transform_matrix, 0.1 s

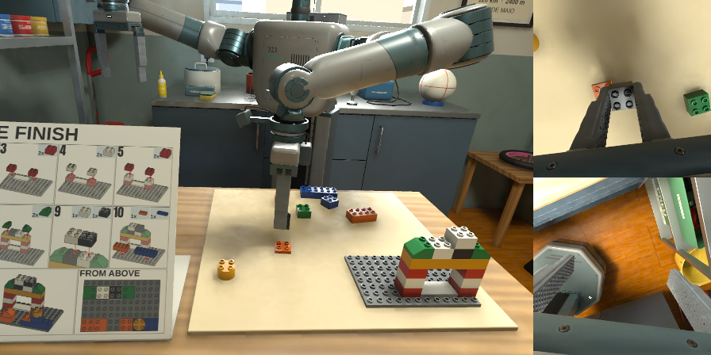R 484 -360 271, 0 0 -100, 0 -100 0, 128. L 651 222 62, 0 0 -100, -94 -33 0, 30. Base. Camera 1198 438 399, -83 -39 -39, -44 90 5
right matrix: 1.000 0.000 -0.002 0.484 0.000 -1.000 0.002 -0.360 -0.002 -0.002 -1.000 0.271; gripper: 0.128
left matrix: 0.333 -0.943 -0.002 0.651 -0.943 -0.333 -0.003 0.222 0.002 0.003 -1.000 0.062; gripper: 0.030
base: 0.000 0.000 0.000

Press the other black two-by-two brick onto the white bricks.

right matrix: 1.000 0.000 -0.001 0.484 0.000 -1.000 0.000 -0.360 -0.001 0.000 -1.000 0.271
left matrix: 0.371 -0.929 -0.002 0.657 -0.929 -0.371 0.002 0.279 -0.002 0.001 -1.000 0.093; gripper: 0.018
